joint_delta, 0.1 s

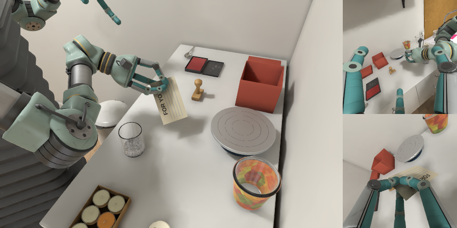R joints 37 21 -74 113 30 -142 -53, 522 -153 142, 80 -42 -42, -48 -5 -88, 2, tips 0 -9 145, 7 3 145, -9 5 145. L joints 21 35 -10 125 -113 74 -126, 456 96 318, 34 -91 -24, -89 -40 23, 142, tips 0 82 147, 71 -41 147, -71 -41 147. Torso joints 481. Camera 346 -666 536, 26 68 -69, 92 -39 -4

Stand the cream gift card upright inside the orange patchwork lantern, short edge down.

R489572651548561528564498t500503498i495500498m506495496 L500500500500499500500500
